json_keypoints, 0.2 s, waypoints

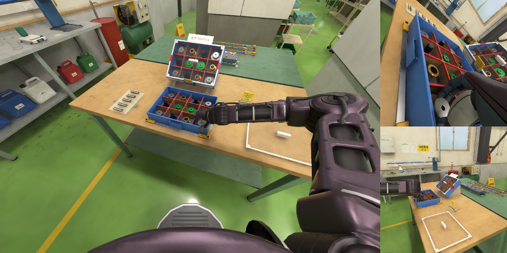R 528 -53 39, 12 1 -99, 86 50 11, 29, tips 11 18 104, 20 59 105, 5 61 105, -9 36 47, -18 35 43. Base. Head 0 52. Camera 127 -2 527, 62 0 -79, 0 -100 0
{"arm": {"points": [513.5, -54.4, 157.7, 506.9, -65.3, 35.9, 549.1, -40.7, 41.3], "thumb": [11.5, 18.4, 104.0], "index": [19.9, 59.1, 105.1], "middle": [5.3, 61.2, 105.2], "ring": [-8.8, 36.0, 47.2], "little": [-18.4, 35.3, 43.1]}, "base": [0.0, 0.0, 0.000], "head": [0.000, 0.907]}

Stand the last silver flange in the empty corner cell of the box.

{"arm": {"points": [513.1, -54.3, 151.9, 505.8, -65.8, 30.0, 549.8, -40.1, 35.7], "thumb": [11.5, 16.3, 104.1], "index": [19.9, 61.1, 105.1], "middle": [5.3, 63.2, 105.2], "ring": [-8.5, 35.8, 46.9], "little": [-17.8, 34.5, 42.9]}, "base": [0.1, 0.0, 0.000], "head": [0.000, 0.905]}
